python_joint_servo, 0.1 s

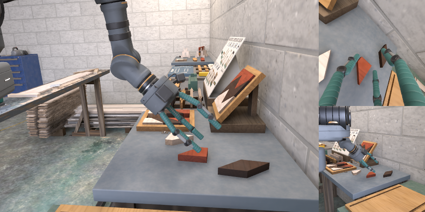R joints 40 -77 63 107 -119 51 -116, 646 7 67, 64 -34 -69, 60 -33 73, 80. Torso joints 859. Base. Camera 385 -559 338, 22 93 -28, 97 -25 -4
arm.servo_j([0.696, -1.347, 1.107, 1.867, -2.073, 0.882, -2.024])
arm.gripper.move(0.080)
torso.move(0.859)
base.move(0.000, 0.000, 0.000)

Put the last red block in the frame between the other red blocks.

arm.servo_j([0.699, -1.345, 1.114, 1.863, -2.077, 0.871, -2.016])
